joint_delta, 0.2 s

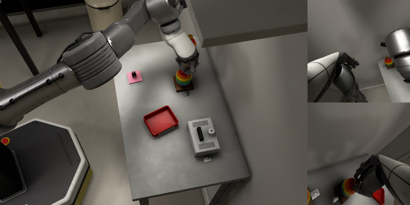R joints 117 46 -118 89 97 -90 135, 723 -267 113, 0 -2 -100, 16 -99 2, 15, tips 16 34 134, 26 65 135, 6 65 134, -11 46 61. L joints 107 40 -62 93 77 -97 74, 673 5 313, 0 0 -100, -100 0 0, 104, tips 9 10 133, 25 -112 135, 7 -113 135, -11 -113 131. Torso joints 565. Base. Camera 338 -782 969, 23 45 -87, 88 -47 -1

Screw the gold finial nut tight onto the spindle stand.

R510598493639339656318498t500501500i500499500m500500500r500500500 L501499500497500500498500 T499
